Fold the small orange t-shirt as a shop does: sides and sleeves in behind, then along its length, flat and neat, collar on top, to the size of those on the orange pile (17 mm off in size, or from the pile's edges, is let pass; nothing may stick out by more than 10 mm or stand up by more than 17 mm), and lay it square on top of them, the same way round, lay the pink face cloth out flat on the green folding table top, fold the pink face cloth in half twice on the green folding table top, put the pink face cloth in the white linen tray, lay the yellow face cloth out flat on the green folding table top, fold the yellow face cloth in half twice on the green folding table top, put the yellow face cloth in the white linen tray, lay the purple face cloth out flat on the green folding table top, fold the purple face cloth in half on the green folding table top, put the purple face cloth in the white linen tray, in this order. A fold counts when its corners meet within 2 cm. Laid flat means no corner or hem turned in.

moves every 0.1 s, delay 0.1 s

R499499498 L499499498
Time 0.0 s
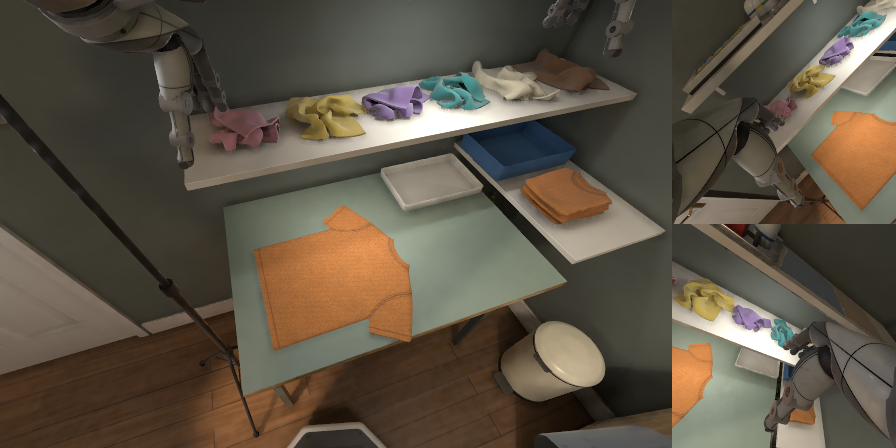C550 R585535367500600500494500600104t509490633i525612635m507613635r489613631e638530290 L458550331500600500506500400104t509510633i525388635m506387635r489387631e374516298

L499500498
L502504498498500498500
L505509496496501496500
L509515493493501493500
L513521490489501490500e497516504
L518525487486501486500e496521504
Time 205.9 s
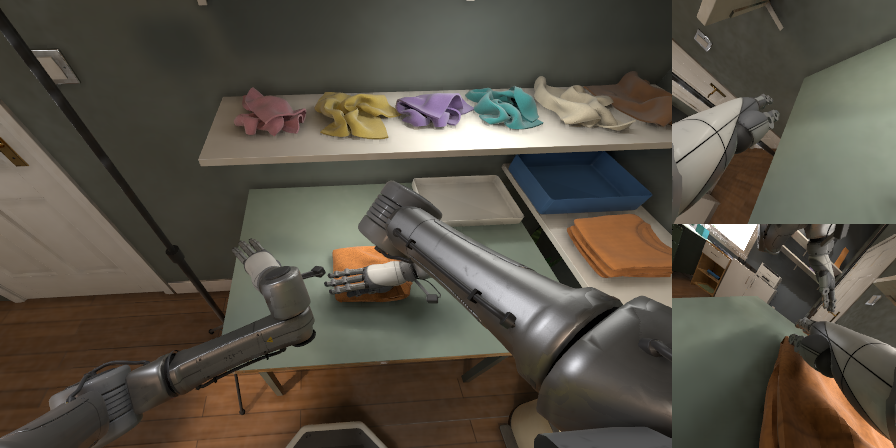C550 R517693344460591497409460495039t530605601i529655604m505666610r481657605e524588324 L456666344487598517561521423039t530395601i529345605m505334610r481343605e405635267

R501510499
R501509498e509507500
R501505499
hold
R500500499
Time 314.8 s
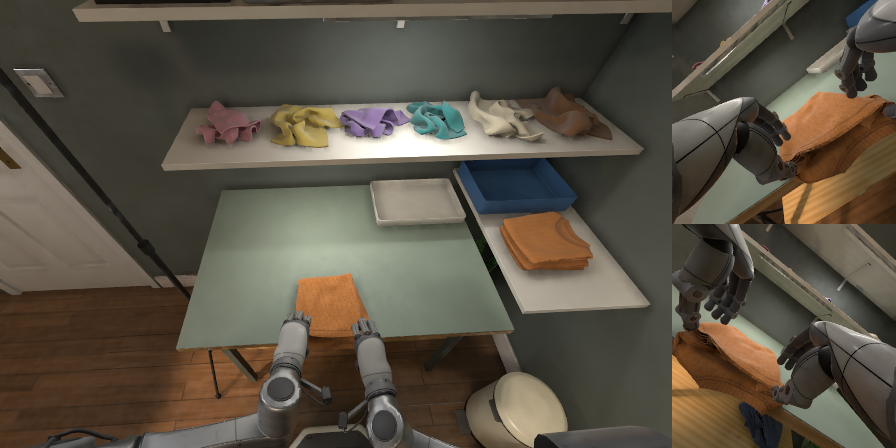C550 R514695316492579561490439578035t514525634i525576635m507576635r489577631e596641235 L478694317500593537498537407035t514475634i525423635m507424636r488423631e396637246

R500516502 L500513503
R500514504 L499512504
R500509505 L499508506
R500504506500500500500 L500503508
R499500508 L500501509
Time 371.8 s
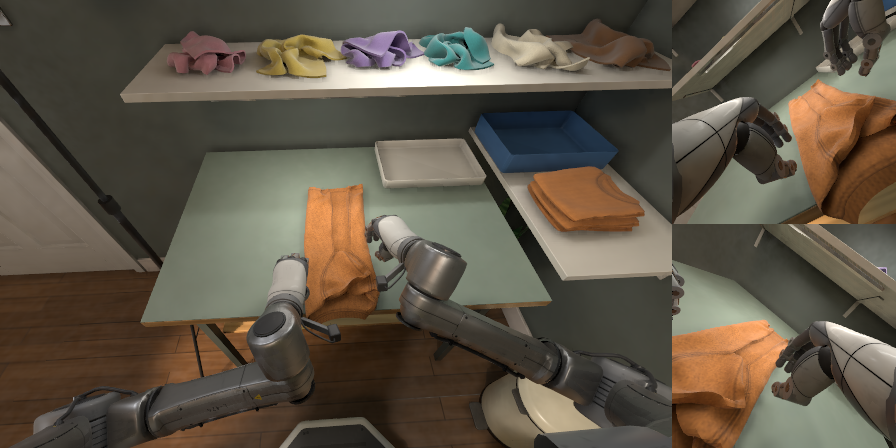C550 R523643351488593534475464590023t515531634i525570635m506571635r489571631e608628269 L479648332498591540505541409029t515472634i525427635m507427635r488426632e402637259

R503509465503514499500
R502508469503511499500
R501508475502509499500
R501506481501507499500
R500503490
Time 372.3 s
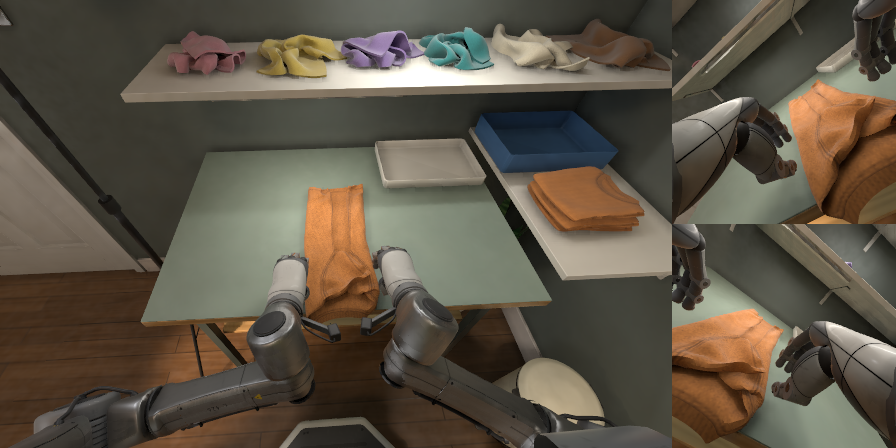C550 R525647335496591541494459591023t515531634i525570635m506571635r489571631e600638249 L479648332498591541505541409029t515472634i525427635m507427635r488426632e402637259

R500501497500501499500
hold
hold
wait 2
R499500499
R499500500
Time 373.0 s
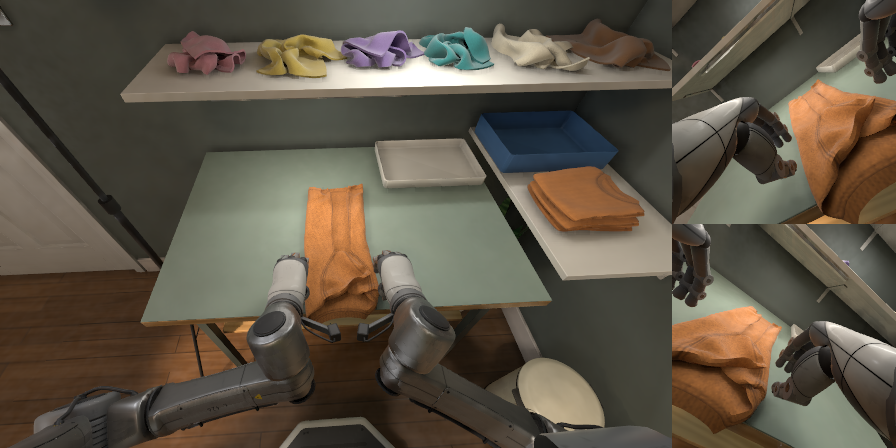C550 R525648334498591541496459591023t515531634i525570635m506571635r489571631e598639246 L479648332498591541505541409029t515472634i525427635m507427635r488426632e402637259

hold
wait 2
Lt500497500i500495501m500499501
Lt502485500i501476500m500487503r500495501
Lt508457492i503446490m500454503r499472502
Lt513436475i503437478m499425487r496442492
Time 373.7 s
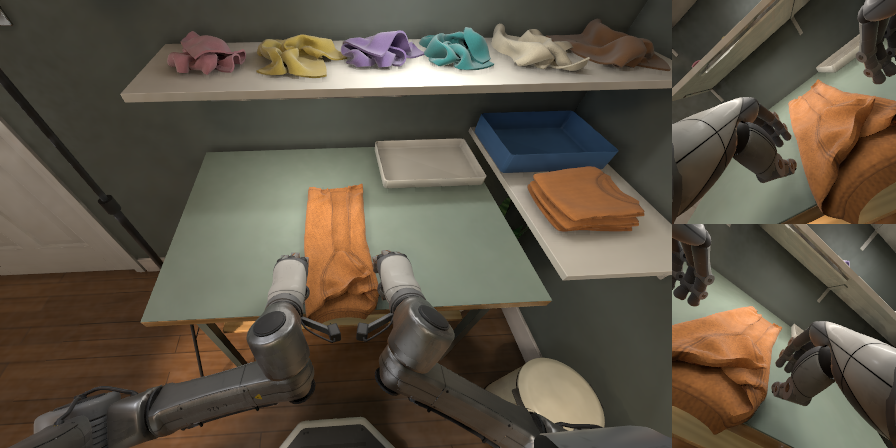C550 R525648334498591541496459591023t515531634i525570635m506571635r489571631e598640246 L479648332498591541505541409031t516468634i525418636m507423636r488425632e402637259

Lt513441468i502451475m498430475r493431476
Lt507468478i501473479m498461478r494454477
Lt503490491i500488489m499486488r497481485
Lt501495494i500494494m499493492r499494493
Lt501496496m500495494r500495494
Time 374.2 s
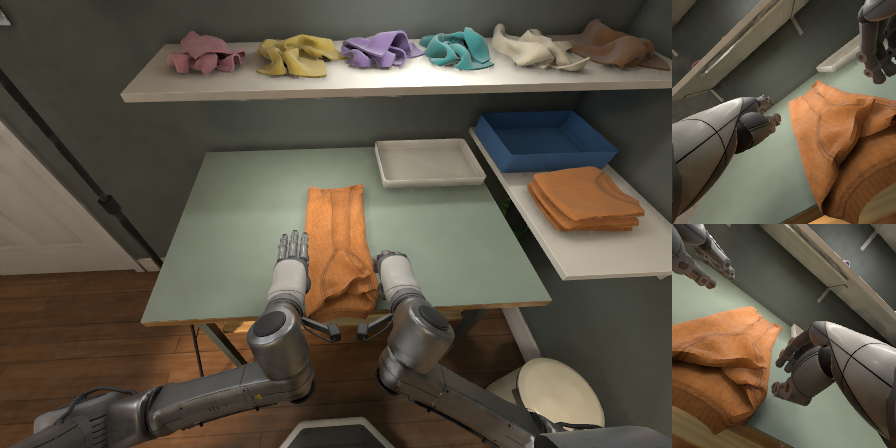C550 R525648334498591541495459591023t515531634i525570635m506571635r489571631e598640246 L479648332498591541505541409040t529400605i529347607m505339616r481349611e402637259

Rt500502500i500505501m500501501 Lt501496496i500499498
Rt503516499i502528501m500514504r500506501 Li500498498r500498498
Rt508544490i503559490m500541504r499530503 Lt500499499
Rt513562474i503568475m499572490r496560493 Li500499498
Rt511553470i501549473m498570476r493570476 Li500498498
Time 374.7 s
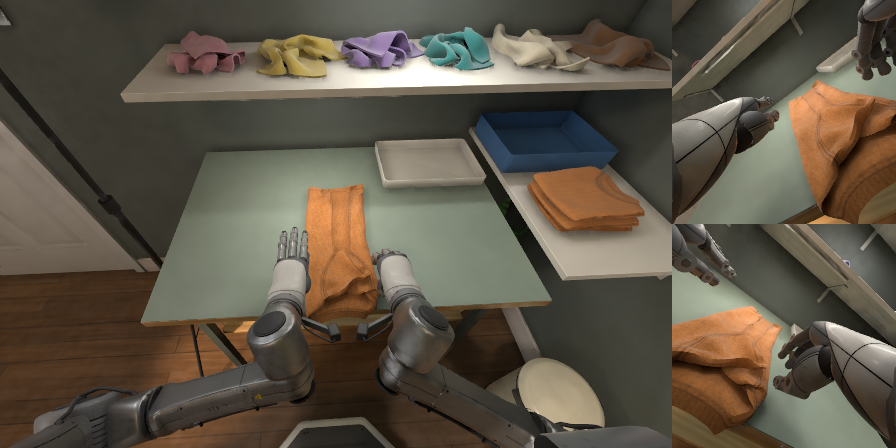C550 R525648334498591541495459591030t518549633i527602636m506589640r488582634e598640246 L479648332498591541505541409039t531395601i529345605m505334610r481344605e402637259

Rt508533475r494547476
Rt503513489i500510491m499517487 Li500499498
Rt501505495i500506494m500509492r499509491 Li501498497
Rm500506494 Li501498498
R500501497501500501500m500505495 L500501497501500499500i500498497
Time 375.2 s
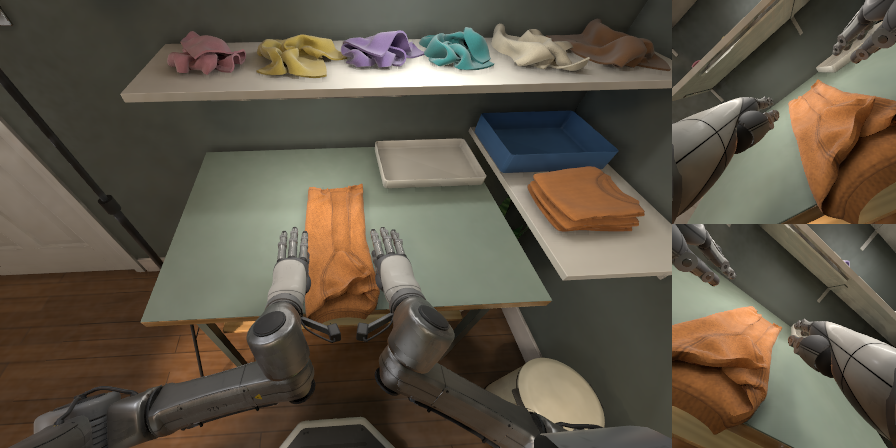C550 R525648334498591541495459591037t530603603i529653607m505660616r481652610e598640246 L479648332498591541505541409038t531395601i528346606m505334610r481344605e402637259

R500504493502500503500e506498491 L501504493502500496500i500498497
R500509489502500506500m500501499 L502508489503500494500i500501500
R500512486503501508500 L502512486504499493500i500501501
R500515485503501508500 L502515485505499493500
R500516487503500507500 L502517487504500493500e491500482
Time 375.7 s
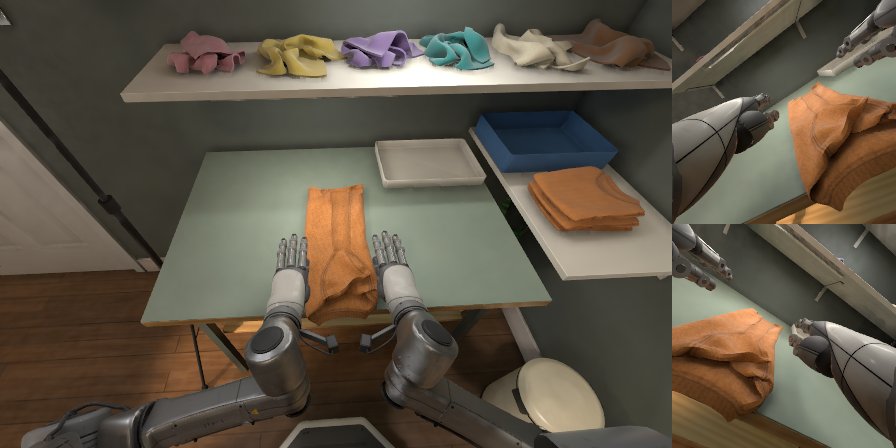C550 R525651330491590544500456590040t530604601i529655605m505666610r481656605e600639238 L480651328504589544508544411039t531395601i529345604m505334610r481344605e400638252

R500517490503500506500 L502517490503500494500e492499487
R499517493502500504500 L501517493502500496500
R500517495501500503500 L500517495501500498500
R500517497e502498495 L500517497
R500515499 L500515499500500499500
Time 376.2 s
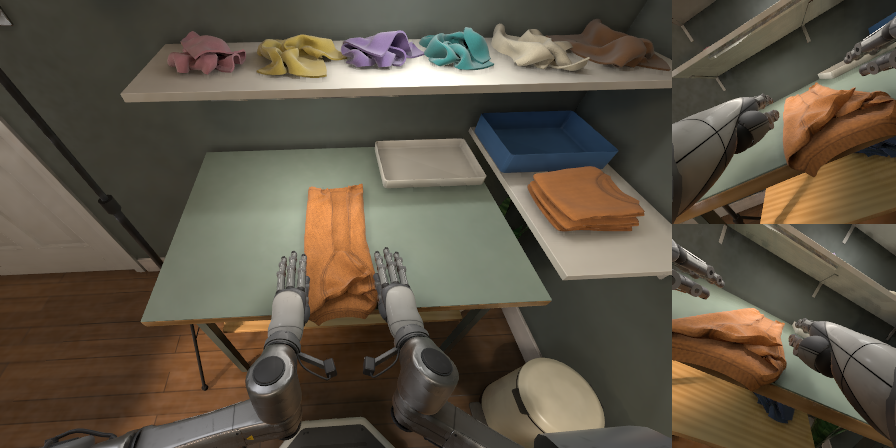C550 R524660326483587547504453588040t530604601i529655605m505666610r481656605e602637228 L481660324512586549513548413039t531395601i529345605m505334610r481344605e397638245

R500511500 L500511499
R500506499 L500506499
hold
R500500499
hold
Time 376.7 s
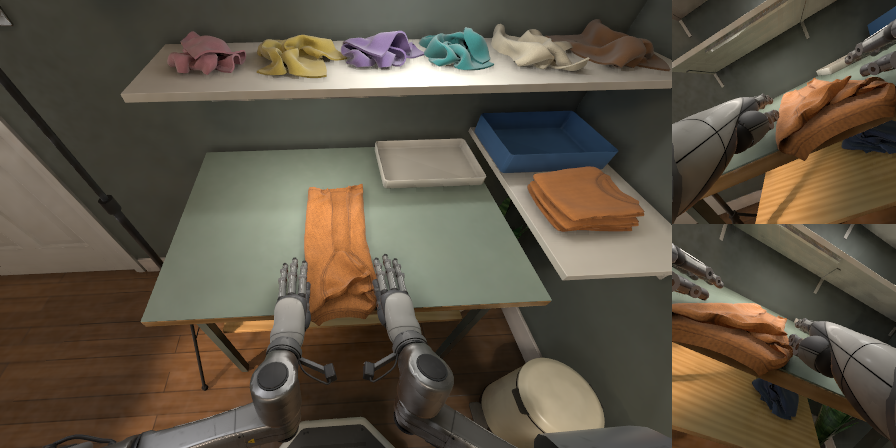C550 R524666326482586547504452588040t530604601i529655605m505666610r481656605e602637227 L481666324513586549513548413039t531395601i529345605m505334610r481344605e397638243

hold
R500502499 L500502500
R500504499 L500505499
R500505499 L500505499
R500505499 L500505499
R500505500 L500505499
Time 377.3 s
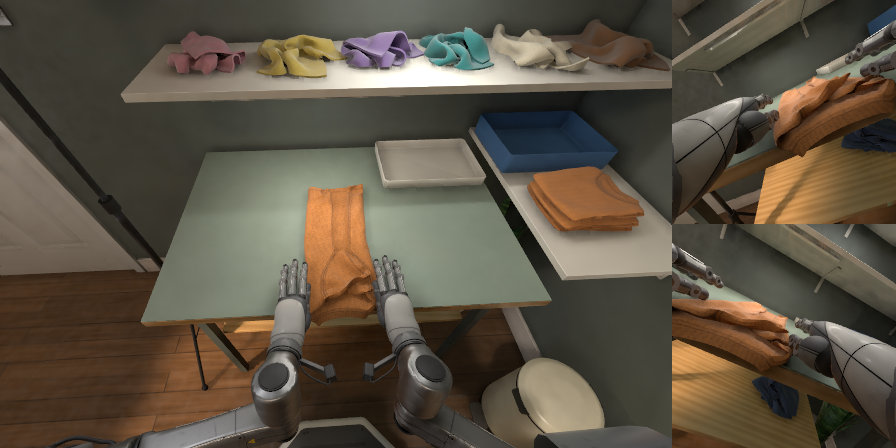C550 R524668326482586547504453588040t530604601i529655605m505666610r481656605e601637226 L481668324513586549513548413039t531395601i529345605m505334610r481344605e397638243

R500505500 L500505499
hold
hold
R500500499
hold
L500500500
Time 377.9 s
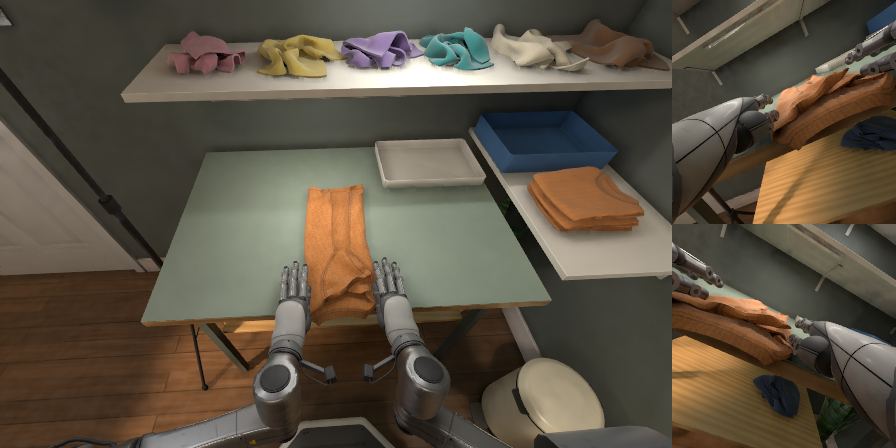C550 R524670326482586547504453588040t530605601i529655605m505666610r481656605e601638226 L481670324513586549513548413039t531395601i529345605m505334610r481344605e398639242

hold
Rt500500501
R500500499 L500500499
R500502499 L500502499e498499503
R500503499 L500502499
L499502499
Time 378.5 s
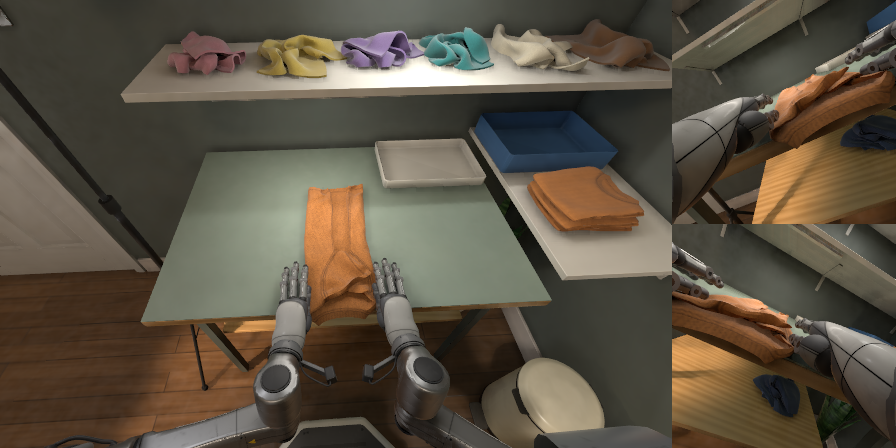C550 R524671326482586547504453588039t530605601i529655605m505666610r481656605e601638226 L481671324513586549513548413039t531395601i529345605m505334610r481344605e397638243

R500500499 Lt500501501
R500500499
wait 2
L500500500
R499500499 Lt500502502
Rt500499502 L501500499
R498493498499500505500 L502493498500501495500t499502503
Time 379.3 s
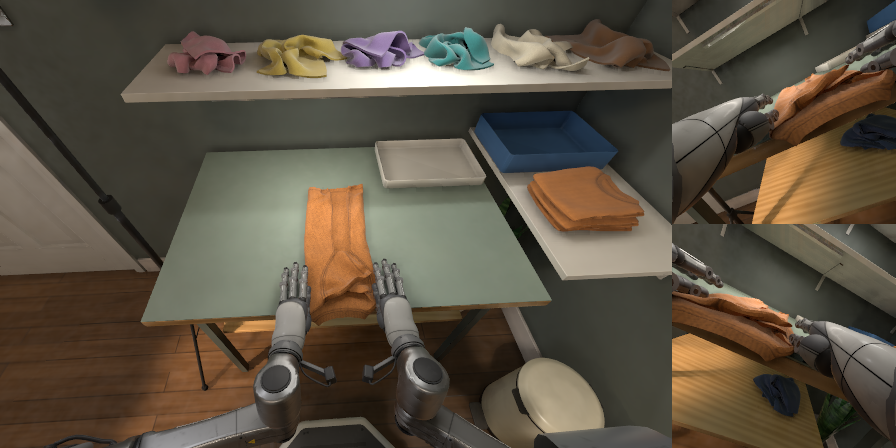C550 R524671326482586547504453588039t531605600i529655605m505666610r481656605e601638226 L481671324513586549513548413038t531395600i529345605m505334610r481344605e397638243

R497485499498499509500e507497502 L502486499499501491500
R498484507t501502497e506499511 L501484507499500494500
R498487517500500502500t501504495e500502519 L500487517t500499499
R498494526t500502498e496504524 L499493526
R497500529t500501499e494504525 L499500528
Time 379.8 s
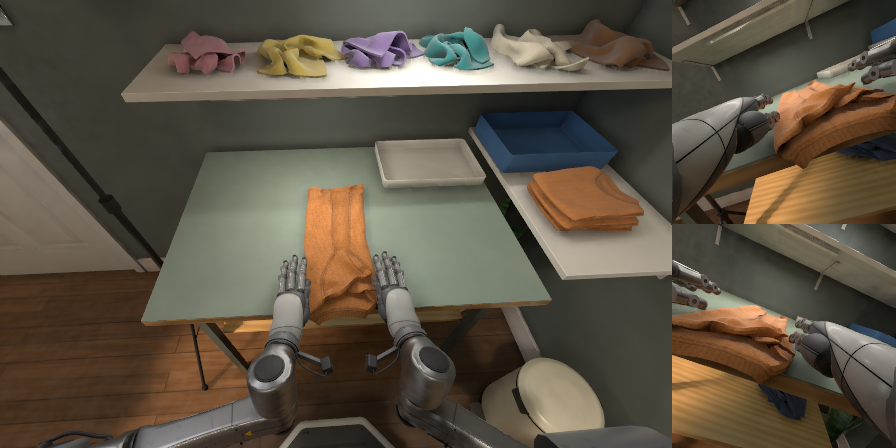C550 R523666329475585546508455589038t531606599i529655605m505666610r481656605e602637230 L482666328520585548517545412041t530397603i529345605m505334610r481344605e396637246

R498507520t499498503e494503517 L499507520t500499499
R499511509 L499512509
R500512501 L499513502
R500511499 L500511499
R500506499 L500506499
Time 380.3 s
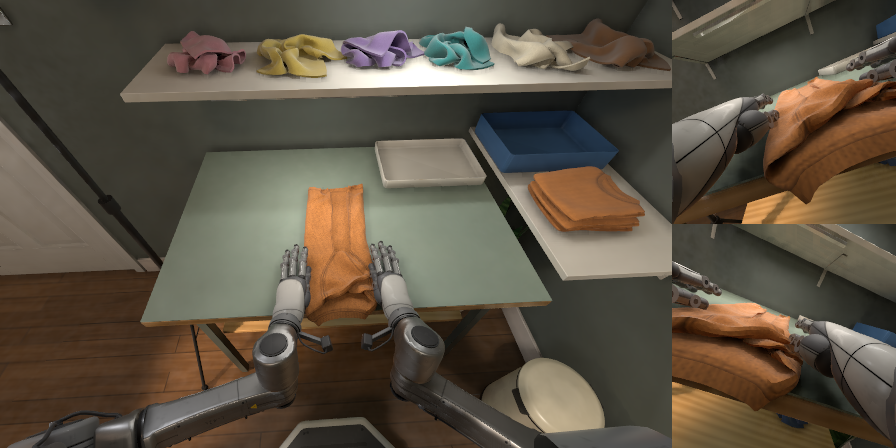C550 R522670338475585546508455589039t531605601i529655605m505666610r481656605e600639236 L482670336520585548516545412039t530395601i529345605m505334610r481344605e397637250

R500501499 L500500499
R500492499t500499501 L500492499e497498504
R500485501t500498502 L500485501t499502502
R499484509 L499484509
R497487517 L498487517
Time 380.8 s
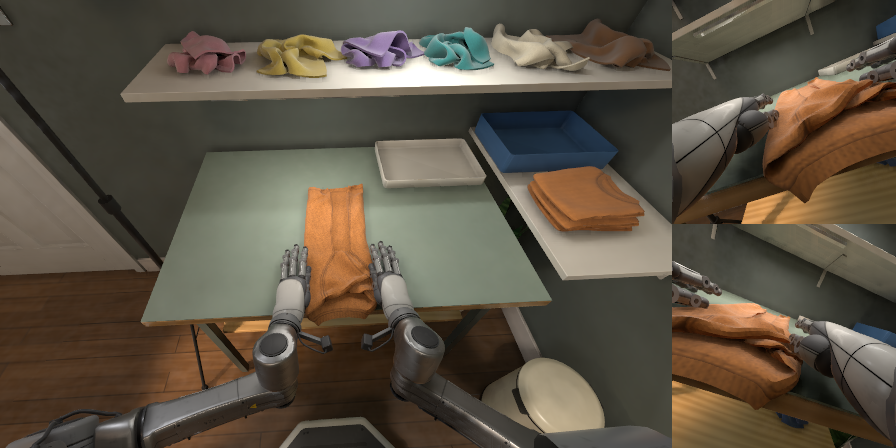C550 R522668339475585546508455589039t530605601i529655605m505666610r481656605e600639237 L482668337520585548516546413039t531395601i529345605m505334610r481344605e397637251

R496493525t500501500e496501527 L497494525e500495519
R496500528e495501528 L497500528e501495520
R497507520 L498507521t500499500e502497513
R499512509t501503497 L499512509
R500512502t501505495 L500512501
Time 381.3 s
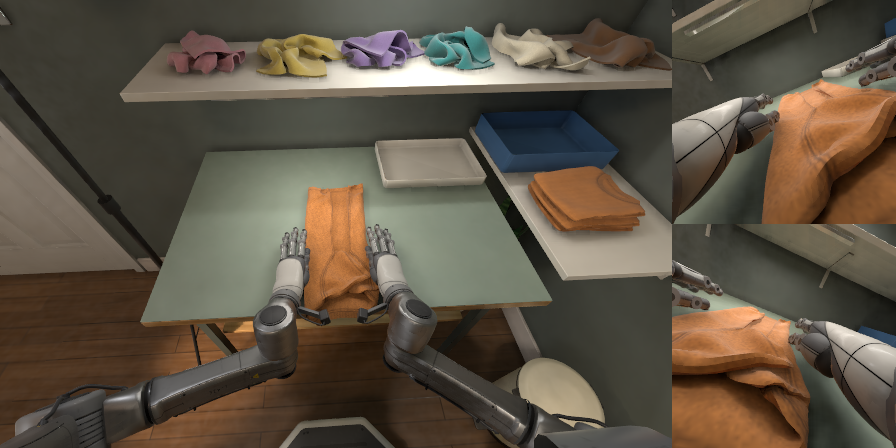C550 R520667350475585545508455589040t530604602i529655605m505666610r481656605e598639247 L480667348520586548517545412040t530396602i529345605m505334610r481344605e398635259

R500510499t500500501 L500510499
R500506499
R500501500
R500492500 L500493499
R500485501 L500486501
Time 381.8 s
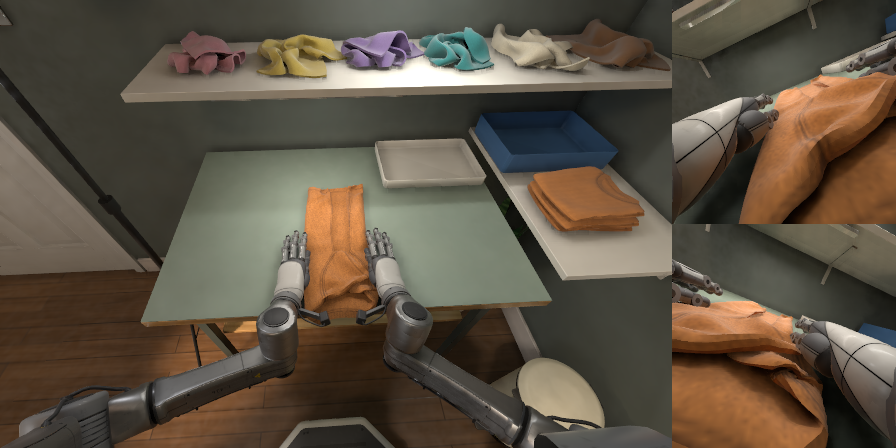C550 R520671352475585546508454589038t531606599i529655605m505666610r481656605e596640247 L480671350520585548517546413038t531395600i529345605m505334610r481344605e399636259

R499484508t501502497 L499484508
R498487516t500500501e500497521 L499486517e499494516
R496494524t501503496e496497526 L498493525e501493521
R496500528t500499501e492499526 L498500528e503494519
R497506520t500499502 L498507520
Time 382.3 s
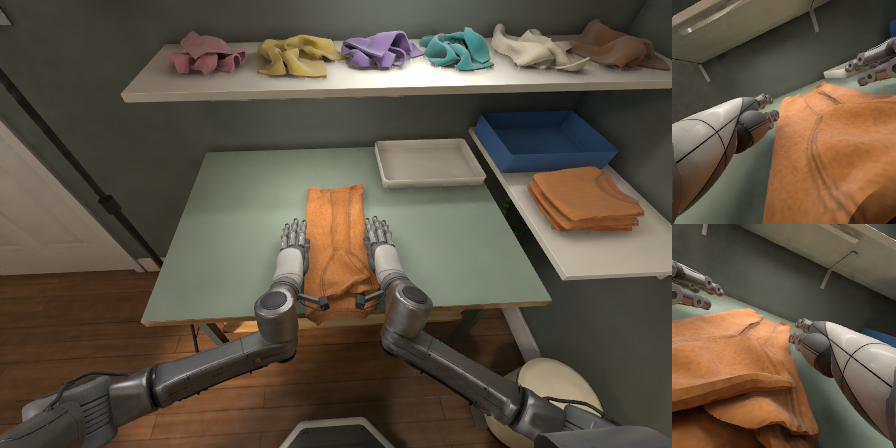C550 R519665357475585546508455589039t531605601i529655605m505666610r481656605e596639255 L480665355520585548516546412039t530395601i529345605m505334610r481344605e399633265

R499511509500500500500t500501499 L499512509
R500512501t500500501 L500512501
R500510499 L500510499
R500506499
Rt501503497 L500502499
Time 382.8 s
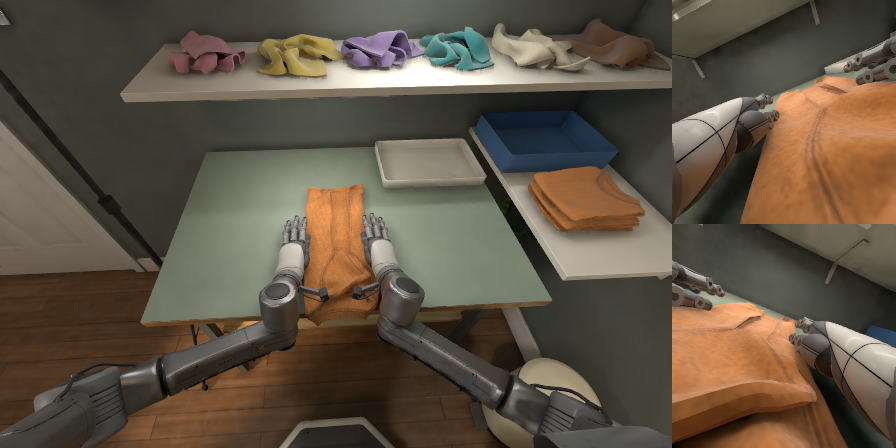C550 R518670364475585545508455589039t531605600i529655605m505666610r481656605e593640258 L480670362520585548517545412039t530395601i529345605m505334610r481344605e401634267

Rt499498502
hold
Lt499502502
Rt499497504
R500499499t499497504 L500498500t499503503
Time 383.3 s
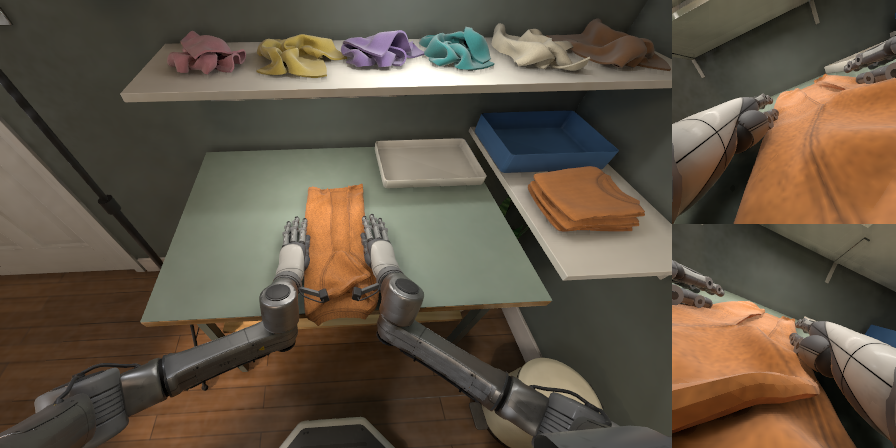C550 R518671364475585546508455589038t531606599i529655605m505666610r481656605e592640258 L479672362520585548517546413038t531394599i529345605m505334610r481344605e401634267

R500493499 L500492500t499503504
R500486501t499497504 L499485501e496495506
R500484509 L499484508e497493512
R500486517t500501499 L500487517t500499499
R501493525e498494524 L499493525t500498498
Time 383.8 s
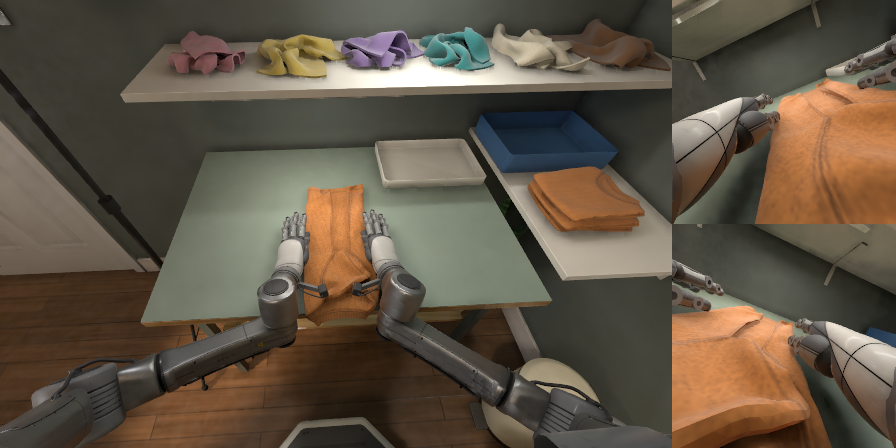C550 R518667366475585546508455589042t530602604i529655605m505666610r481656605e593639260 L479667364520585548517546413041t530397603i529345605m505334610r481344605e400632269

R501500528e496494524 L499499528
R501507520t500501499 L499507520
R500511509 L500512509
R500512501 L500512501
R500499499 L500499499500500500500
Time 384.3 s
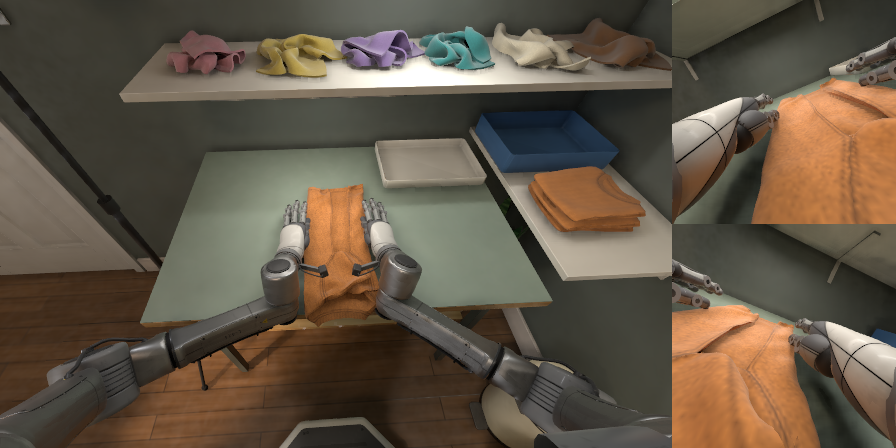C550 R519669377475586545508455589040t530604601i529655605m505666610r481656605e591638268 L479668375520585548516546413039t530395601i529345605m505334610r481344605e403631275

hold
hold
L498502499
hold
R500500501
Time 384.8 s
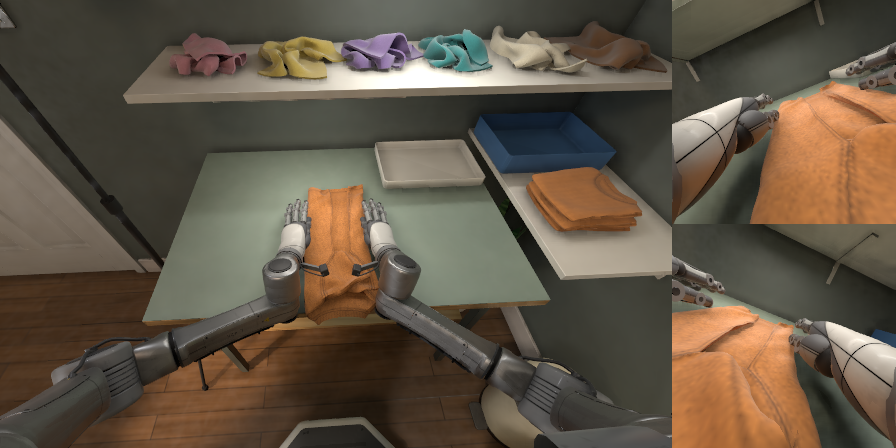C550 R519669378475585546508455589040t530605601i529655605m505666610r481656605e590638270 L479668377521585549517546413039t530395601i529345605m505334610r481344605e404631277

hold
R501497500 L500496500
R501490500 L500489500
R500485499 L500485499
R500486498 L500487497
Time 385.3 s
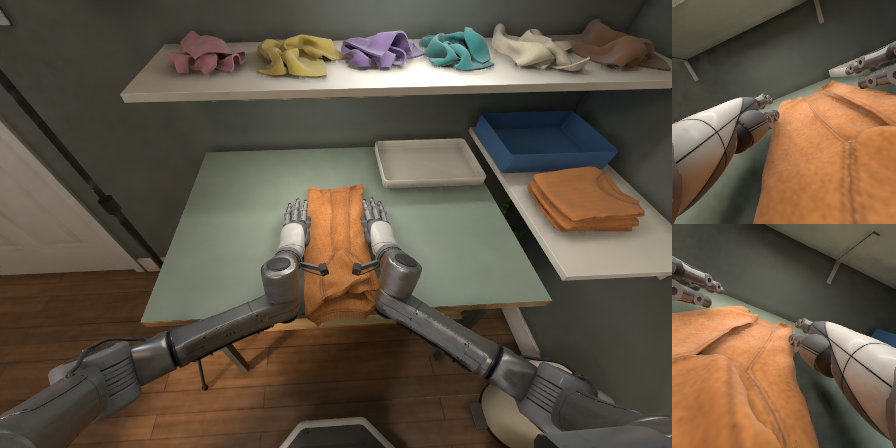C550 R519667377475585545508455589040t530605601i529655605m505666610r481656605e591637268 L479666375521585548517545412039t530395601i529345605m505334610r481344605e403630275

R500490498499500499500 L500492497499500501500
R501494499497499497500 L499496499497501502500
R502497500495499496500 L498499499495501504500
R501497499494499495500 L498498498493501505500
R502496499493499493500 L497498498491501506500
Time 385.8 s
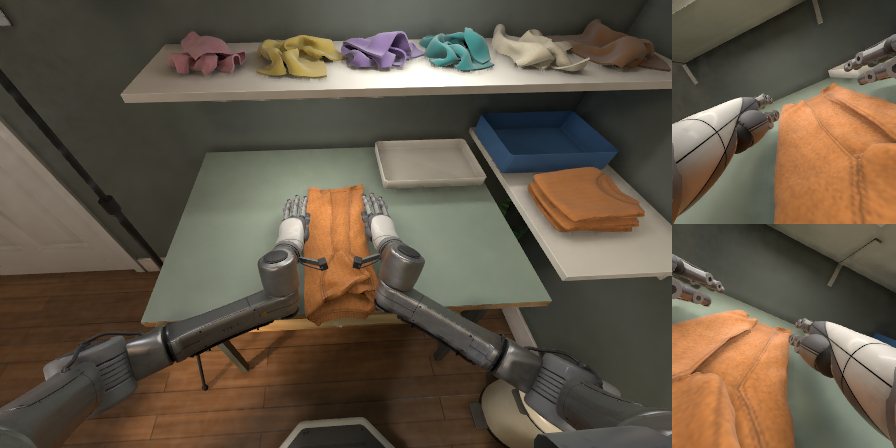C550 R519663377477588541506459591040t530605601i529655605m505666610r481656605e593635272 L479663375518588544514542410039t530395601i529345605m505334610r481344605e402628278

R503497499491498492500 L496498498490502506500e497487518
R502498499492498493500 L497498498491502506500e497487517
R501498499494498495500 L498498497493501505500
R501498498496499496500 L499498497495500503500
hold
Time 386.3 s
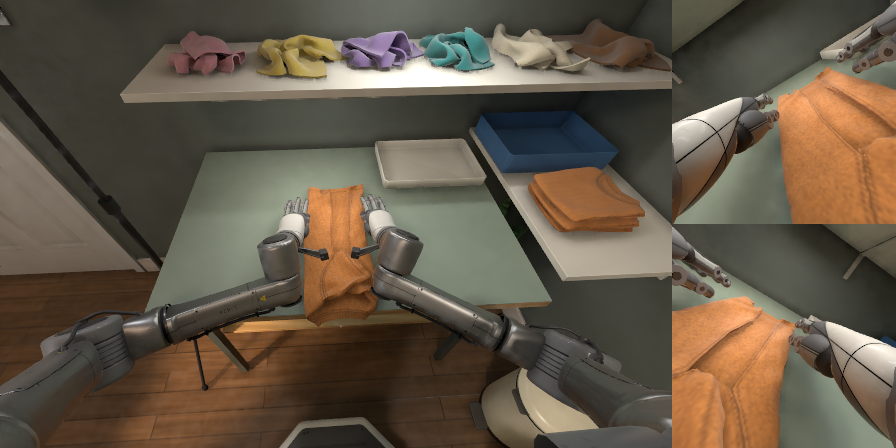C550 R521662376487595528499471596040t530605601i529655605m505666610r481656605e596630281 L477663373510595529508528404039t530395601i529345605m505334610r481344605e400623284

L500499499
hold
hold
R500509497e500501499 L500509497
R500518495e499503495 L499517495
R501517496 L499517496
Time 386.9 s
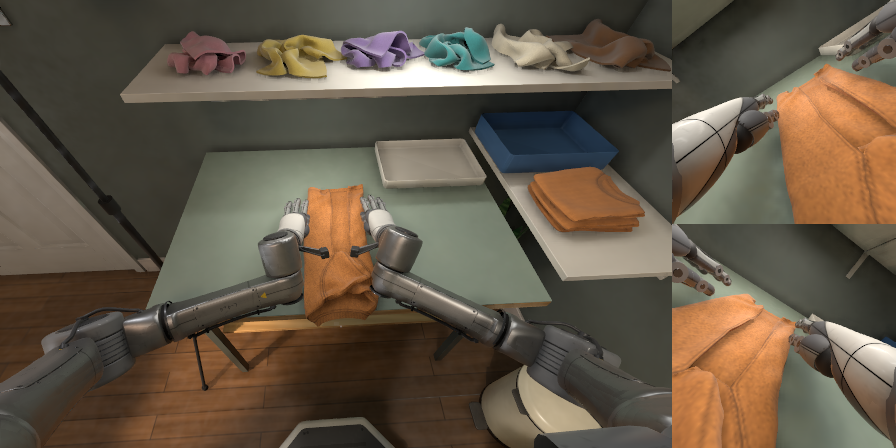C550 R521662376489596527498472596040t530605601i529655605m505666610r481656605e596630281 L477663373509596527508527404039t530395601i529345605m505334610r481344605e401623285

R500511498 L500512498
R500506499
R500501499
R500493499 L499493499
R500486500 L500486501
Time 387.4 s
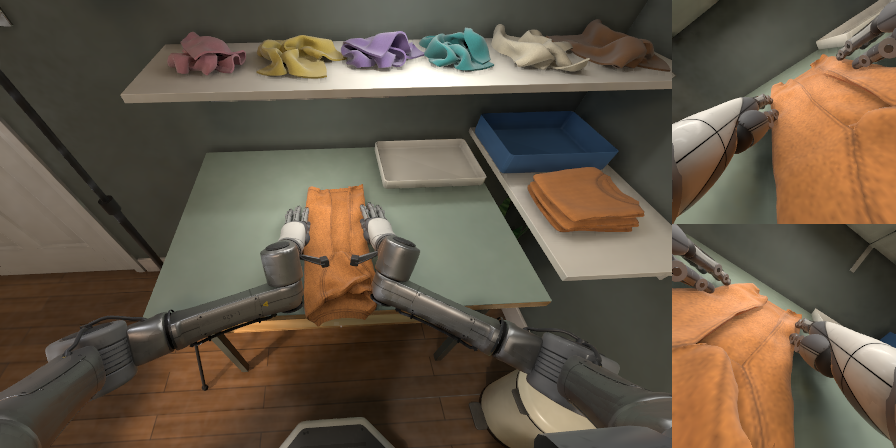C550 R521669375489596527498472596039t531606600i529655605m505666610r481656605e595631279 L477669372509596527508527404038t531394600i529345605m505334610r481344605e402625283

R500484506t500499501 L500484506t500501501
R500488512 L500487511e501491513
R500493518 L500493517e503491515
R501500520 L500500520
R501506514 L500507515
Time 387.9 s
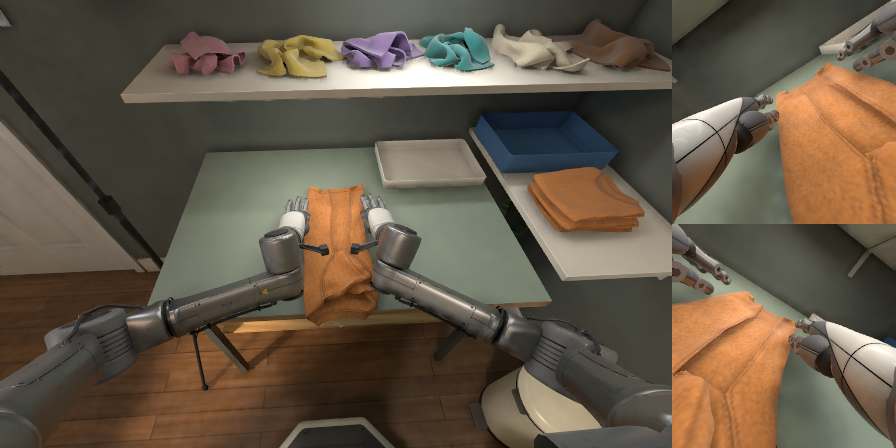C550 R521664380489596527498473596040t530605601i529655605m505666610r481656605e595629284 L477664377509596527508526404039t530395601i529345605m505334610r481344605e402622288

R500511506 L499511506
R499512501 L500512500
R499510499 L500510499
R500506499e499499501 L500506499
R501501499 L500501499
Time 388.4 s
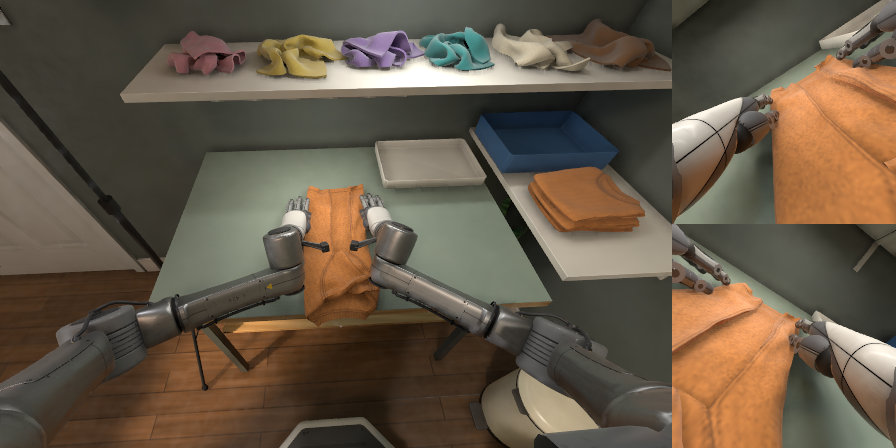C550 R521669384489596527498473596039t531605601i529655605m505666610r481656605e592629285 L477669381509596527508526404039t531395600i529345605m505334610r481344605e405623288

R500493499 L500493500
R500486500 L500486501
R500484506 L500484506
R500486512 L500487511e501490513
R501493518 L500494517
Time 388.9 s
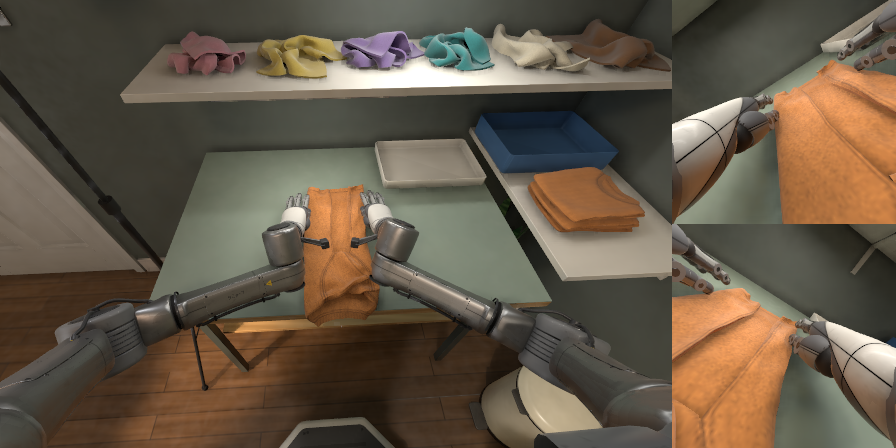C550 R521665385489596527498472596040t530605601i529655605m505666610r481656605e593628287 L477665382509596527508527404039t530395601i529345605m505334610r481344605e404622289

R501500520 L500500520
R500507514 L500507514
R500511506 L499511506
R499511501 L500512500
R500510499 L500509499
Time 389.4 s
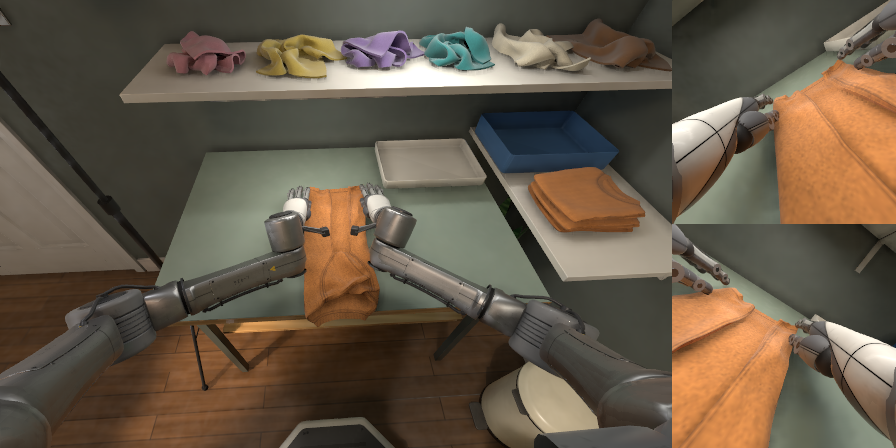C550 R522667393489596527498473596040t530605601i529655605m505666610r481656605e590626291 L477667390509596527508526404039t530395601i529345605m505334610r481344605e407620293

R500506498 L500505499
R500501499 L500501499
R500493500e503496506 L499493500
R500485501 L500486501
R500484505t500498502 L500484506e499490510
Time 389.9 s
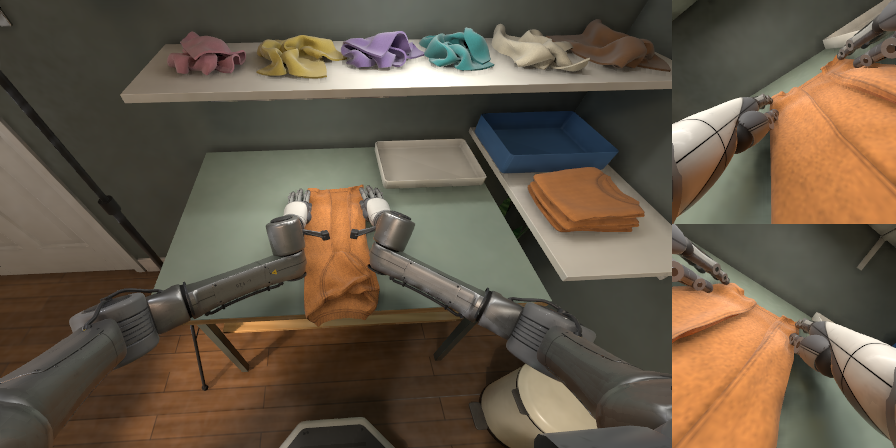C550 R522668393489596527498472596039t531605600i529655605m505666610r481656605e590627291 L477669390509596527508527404038t531395600i529345605m505334610r481344605e408620293

R500487511t500499501 L500487511
R501493517 L500493517
R501499520 L500500520
R501507514 L500507514
R501511506 L500511506
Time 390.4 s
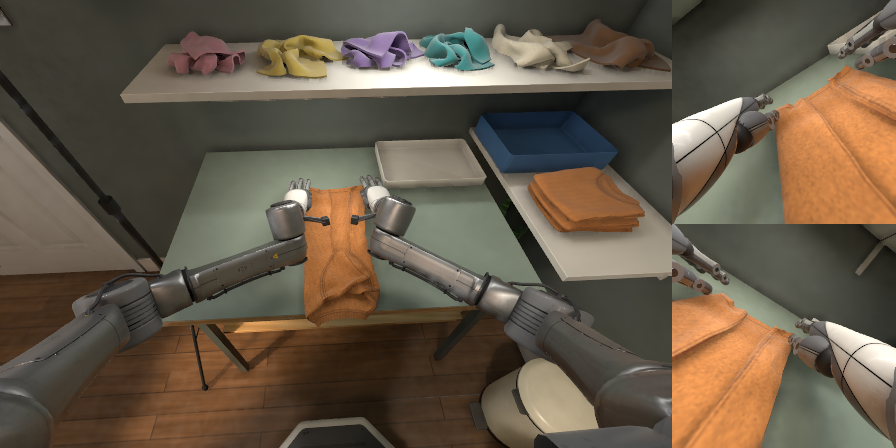C550 R522664399489596527498473596040t530604602i529655605m505666610r481656605e588623297 L477664397509596527508526404039t530395601i529345605m505334610r481344605e410616298

R500511501 L500512500
R499510499 L499509499
L499505499
R500500499 L500501499
R500493500 L500493500
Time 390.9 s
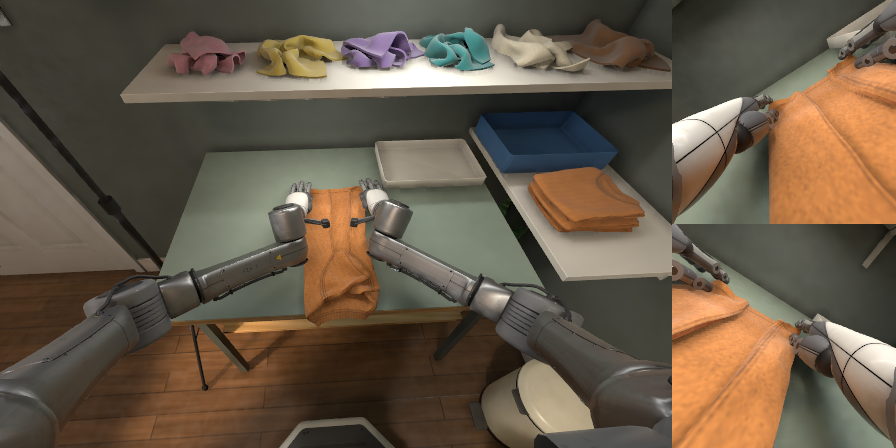C550 R522669402489596527498472596039t531605600i529655605m505666610r481656605e586624297 L477670400509596527508527404038t531394600i529345605m505334610r481344605e413618298

R500486501 L500486501e496492507
R500483505 L500484505t500501502
R500486511e499490513 L500487511
R500493516e494489515 L500494516
R500500518e490492514 L501499518t500500499
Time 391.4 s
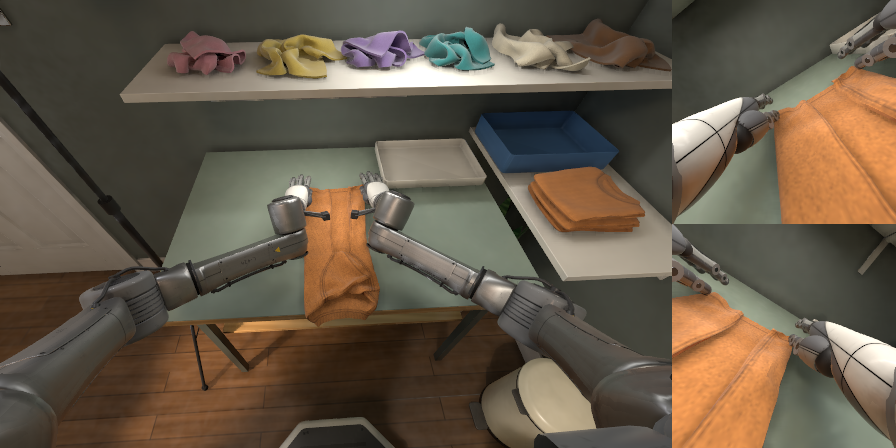C550 R522664404489596527498472596040t530604601i529655605m505666610r481656605e587621300 L477665401509596527508527404040t530396602i529345605m505334610r481344605e412615301

R500507513 L500506513
R500511506 L500511506
R500511501 L500512501
R500510499 L500510499
R500506498 L500505498
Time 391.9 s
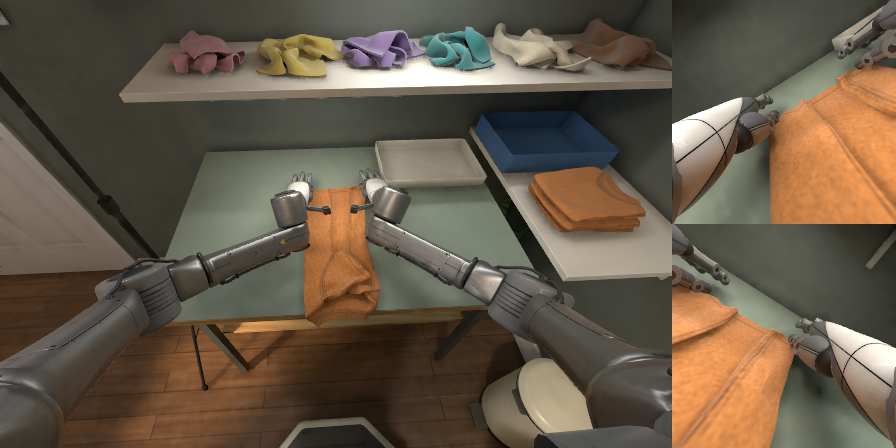C550 R522668411489596527498473596040t530604601i529655605m505666610r481656605e583620303 L477668408509596527508526404040t530396601i529345605m505334610r481344605e417614303

R499500498 L500500498t500500501
R500492499 L499492499
R500483499 L499483499t499502503
R500475498 L499475498
R500471494 L499472494t500500501e489489505
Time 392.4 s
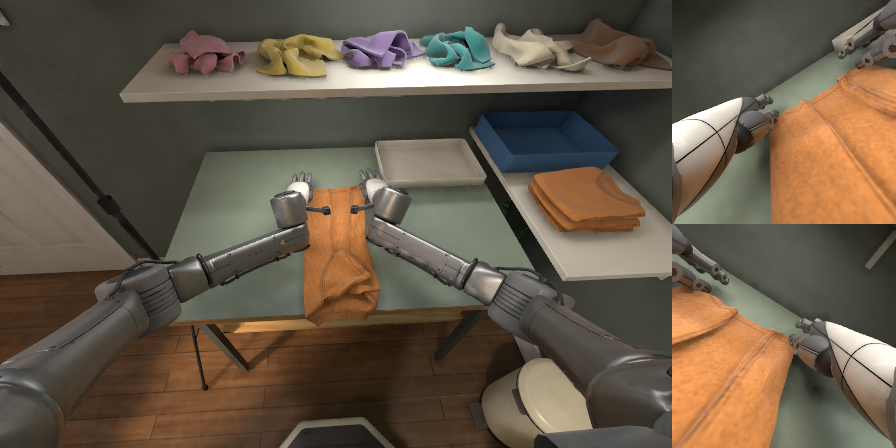C550 R522666411489596527498472596040t530604601i529655605m505666610r481656605e583620302 L477666408509596527508527404039t530395601i529345605m505334610r481344605e417614303

R501470486 L500471486
R502473480e517495498 L500473480
R502483485 L500483485
L500494494
R500500500499500500500
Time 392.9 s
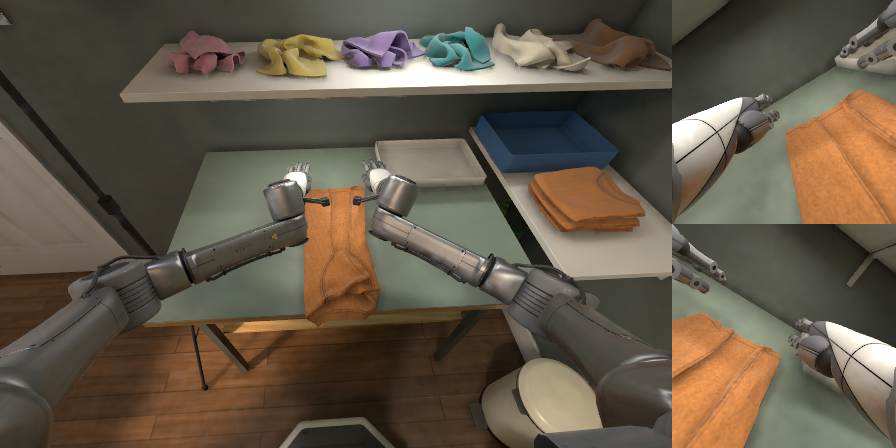C550 R523652405489595528498472596040t530604601i529655605m505666610r481656605e590618302 L477653402509596528508527404039t530396601i529345605m505334610r481344605e409611303

R500500500
hold
hold
hold
L499499498
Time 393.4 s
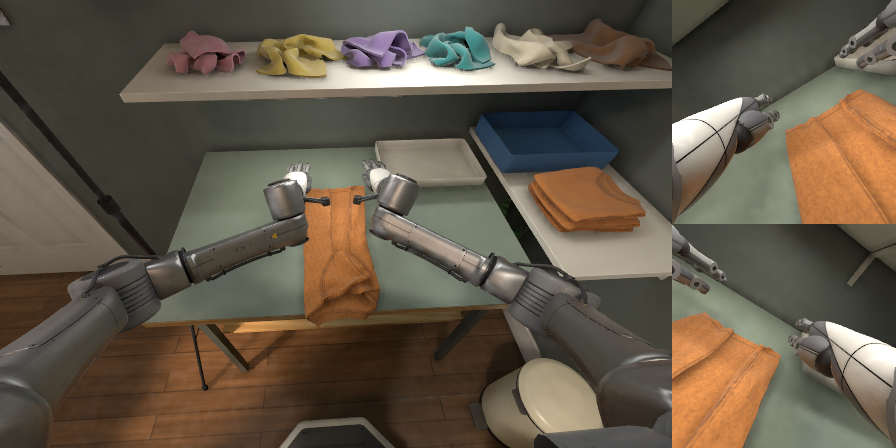C550 R523653405489596527498473596040t530604601i529655605m505666610r481656605e591617302 L477653402509596527508527404039t530396601i529345605m505334610r481344605e409611303

hold
hold
hold
R498496502499500500500 L501496502499501500500
R496493506497500500500 L502493506497501500500
